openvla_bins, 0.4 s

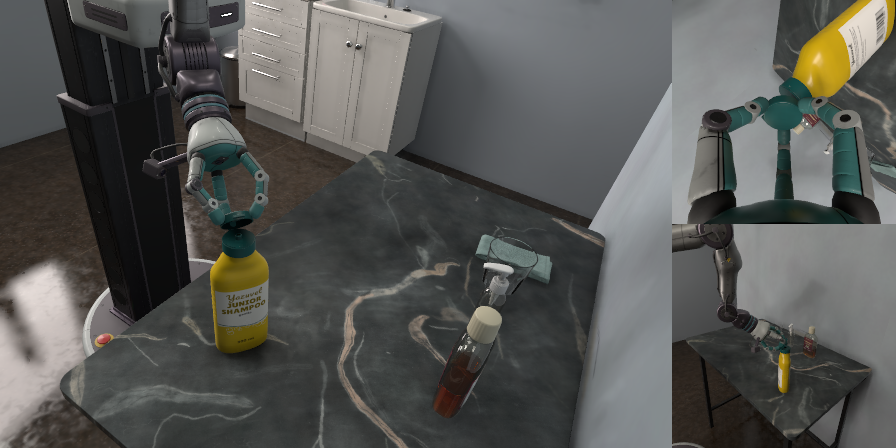R -126 -10 545, 30 93 -23, 59 0 81, 35, tips 0 -24 122, 20 11 122, -22 13 123. Camera 545, 11 -80 -59

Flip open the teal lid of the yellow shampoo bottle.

128 128 127 128 128 128 107 128 113 131 143 136 132 114 138 132
